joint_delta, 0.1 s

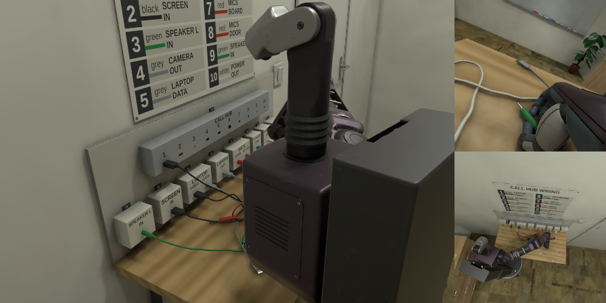R joints -65 138 1 71 -55 75 0, 378 -514 859, 2 -31 -95, -100 -7 0, 3, tips 15 27 89, 15 49 90, 5 36 62, -8 34 55, -18 33 50. Torso joints 623. Base. Camera -235 408 1422, 69 -60 -40, -67 -74 -5

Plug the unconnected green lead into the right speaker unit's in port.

R500500500501499499501497t503520488i504482488m500500497r500500497l501500498 B500500500
